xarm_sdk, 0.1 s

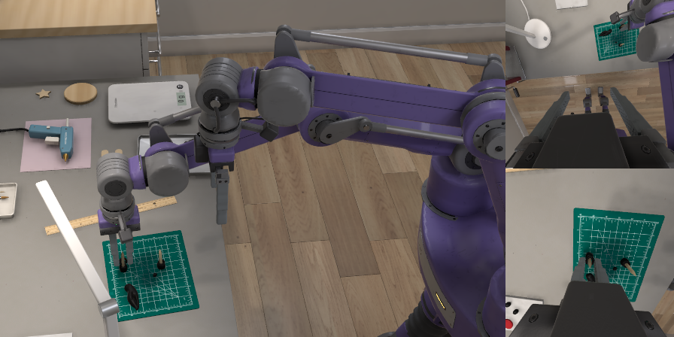R 705 -145 42, 0 0 -100, -100 -8 0, 17. L 522 28 367, 0 0 -100, 0 -100 0, 80. Camera 638 1022 1330, -13 -74 -66, -99 14 4
right.set_servo_cartesian([704.7, -144.8, 41.5, 180.0, 0.0, -85.2])
right.set_gripper_position(181)
left.set_servo_cartesian([521.8, 27.9, 367.0, -180.0, 0.0, 0.0])
left.set_gripper_position(850)

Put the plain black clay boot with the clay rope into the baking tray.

right.set_servo_cartesian([704.7, -144.8, 31.5, 180.0, 0.0, -85.2])
left.set_servo_cartesian([521.9, 27.9, 366.9, -180.0, 0.0, 0.0])
